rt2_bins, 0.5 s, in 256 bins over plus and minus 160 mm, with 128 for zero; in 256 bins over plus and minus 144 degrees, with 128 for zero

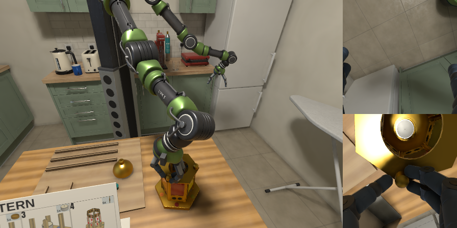R 488 -644 1021, 0 0 -100, 100 0 0, 16, tips 0 -18 145, 12 15 146, -12 15 146. L 568 399 953, 0 0 -100, -100 0 0, 126, tips 0 75 145, 12 -74 147, -12 -74 147. Base. Camera 601 -965 1484, -26 80 -54, 95 31 1

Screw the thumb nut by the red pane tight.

0 128 128 128 128 128 150 214 128 127 129 128 131 129 128 130 129 128 128 128 128 128 128 0 128 128 128 128 128 128 128 128 128 128 128 128
